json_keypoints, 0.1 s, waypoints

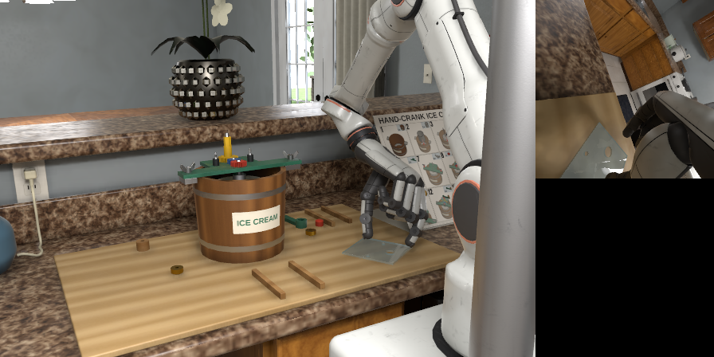R 474 -152 56, -18 29 -94, -85 -53 -1, 44, tips 21 22 177, 21 112 178, 9 62 106, -14 57 94, -30 56 85. Base. Camera -346 516 430, 88 -42 -24, -44 -90 -3
{"arm": {"points": [495.5, -187.0, 168.4, 501.6, -134.9, 55.8, 447.4, -168.6, 55.4], "thumb": [21.0, 21.8, 177.1], "index": [21.3, 111.6, 178.4], "middle": [9.2, 62.4, 106.0], "ring": [-13.9, 56.9, 93.9], "little": [-30.4, 55.7, 84.6]}, "base": [0.0, 0.0, 0.000]}

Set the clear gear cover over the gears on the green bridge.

{"arm": {"points": [493.5, -180.3, 170.8, 509.6, -130.1, 56.2, 443.0, -170.8, 55.6], "thumb": [21.1, 9.6, 177.1], "index": [21.2, 123.0, 178.4], "middle": [9.1, 62.3, 106.0], "ring": [-13.9, 56.9, 94.0], "little": [-30.2, 55.8, 84.6]}, "base": [0.2, -0.2, -0.001]}
